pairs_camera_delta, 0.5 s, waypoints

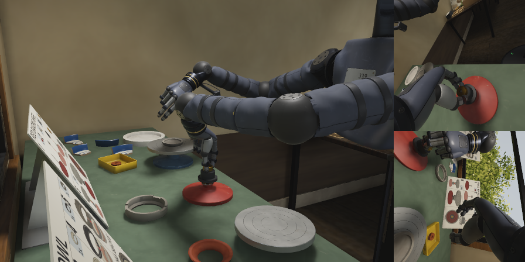R -114 -59 1149, -67 71 23, -16 17 -97, 53, tips 15 13 124, 24 81 125, 6 80 125, -10 40 66, -22 39 59. L 33 103 971, 0 97 24, -37 22 -90, 22, tips 18 -28 124, 23 -65 126, 6 -65 125, -9 -41 58, -21 -40 52. Base. Camera 434, 0 -97 -24

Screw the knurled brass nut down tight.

R: position x=+0 y=+0 z=+0 rotation rx=-0.1 ry=+0.0 rz=+0.0 grip=+1 thumb thumb_x=+0 thumb_y=+0 thumb_z=+0 index index_x=+0 index_y=+0 index_z=+0 ring ring_x=+0 ring_y=+0 ring_z=+0 little little_x=+0 little_y=+0 little_z=+0 | L: position x=+1 y=-1 z=+1 rotation rx=+0.2 ry=+40.4 rz=+9.9 grip=-17 thumb thumb_x=-7 thumb_y=-17 thumb_z=-5 index index_x=+0 index_y=+8 index_z=-2 middle middle_x=+0 middle_y=+8 middle_z=-3 ring ring_x=-1 ring_y=-1 ring_z=-1 little little_x=+0 little_y=-1 little_z=-1 | base forward=+0 left=+0 turn_left=+0.0
